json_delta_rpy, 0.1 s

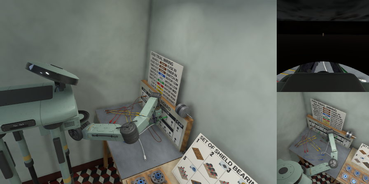R 798 -37 73, 16 0 -99, -1 -100 0, 11. Base. Camera 186 -874 867, 40 79 -46, 90 -42 7

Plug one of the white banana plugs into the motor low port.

{"arm": {"position": {"x": 2.0, "y": -0.3, "z": 0.0}, "rotation": {"roll": 0.0, "pitch": -0.3, "yaw": 0.0}, "grip": 0.00}}
